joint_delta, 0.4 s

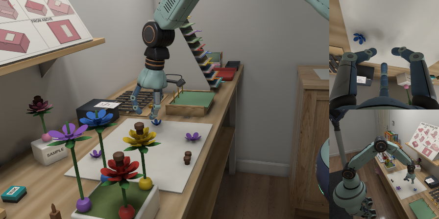R joints 17 39 91 14 33 -102, 565 -148 888, 20 4 -98, 26 96 10, 41, tips 0 -28 146, 25 14 147, -25 14 147. Torso joints 284. Base. Camera 191 677 1236, 34 -87 -36, -94 -33 -7

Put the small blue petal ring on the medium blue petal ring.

R559572432529496462501t500500500i500500500m500500500
